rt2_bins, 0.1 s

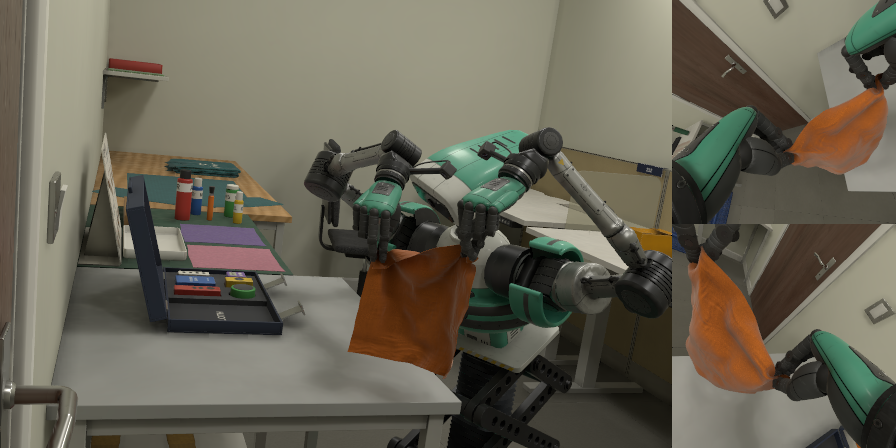R 577 96 233, 7 3 -100, 90 42 8, 0, tips 15 36 125, 25 48 125, 7 49 126, -10 43 56, -22 41 51. L 554 276 282, 7 -1 -100, -99 15 -7, 0, tips 14 -38 125, 24 -47 125, 5 -47 125, -10 -43 56, -22 -42 51. Base. Camera 1600 974 541, -70 -68 -19, -71 70 12

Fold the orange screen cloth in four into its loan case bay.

0 124 131 138 127 129 113 255 128 128 128 128 128 128 128 128 128 128 128 128 128 128 128 131 137 133 129 128 122 255 128 128 128 128 128 128 128 128 128 128 128 128 128 128 128 128 128 128
